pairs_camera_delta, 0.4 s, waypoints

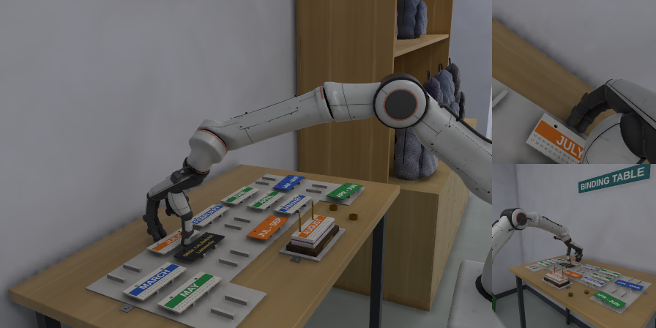R -190 184 1182, 5 96 29, -84 -12 53, 65, tips 21 23 177, 34 109 178, 9 109 178, -14 57 94, -30 55 84. Base. Camera 542, -5 -95 -30

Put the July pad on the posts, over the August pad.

position x=-2 y=+0 z=+1 grip=-1 thumb thumb_x=+0 thumb_y=+0 thumb_z=+0 index index_x=+0 index_y=-1 index_z=+0 middle middle_x=+0 middle_y=-1 middle_z=+0 ring ring_x=+0 ring_y=+0 ring_z=+0 little little_x=+0 little_y=+0 little_z=-1 | base forward=+0 left=+0 turn_left=+0.0
